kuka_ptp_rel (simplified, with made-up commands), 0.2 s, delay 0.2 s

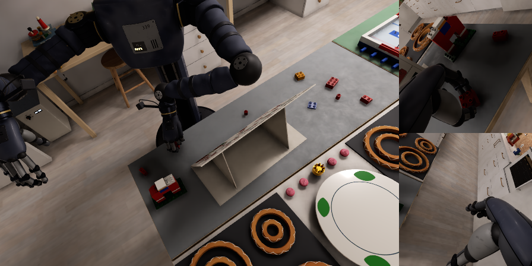R joints 84 44 -53 93 -112 91 -154, 610 -226 334, 0 0 -100, 97 25 0, 96, tips 15 -12 123, 21 106 124, 4 106 125, -13 107 122, -28 104 102. L joints 83 24 -115 125 32 -85 114, 419 44 25, 0 0 -100, -100 -2 0, 26, tips 15 -26 124, 24 -67 125, 6 -67 125, -10 -41 59, -21 -40 53. Torso joints 672. Base. Camera 893 267 796, -55 -12 -83, 4 98 -17

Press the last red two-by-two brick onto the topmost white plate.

R: PTP_REL {A1 -0.16, A2 0.05, A3 -0.02, A4 0.02, A5 -0.05, A6 -0.15, A7 -0.03}
L: PTP_REL {A1 3.47, A2 -0.04, A3 3.52, A4 -2.84, A5 6.39, A6 -0.98, A7 -0.88}
L: GRIP(11.4)
L: SET_ring({ring_x 0.1, ring_y -0.5, ring_z -1.2})
L: SET_little({little_x -0.2, little_y -0.5, little_z -1.1})
SET_torso({t1 1.1})
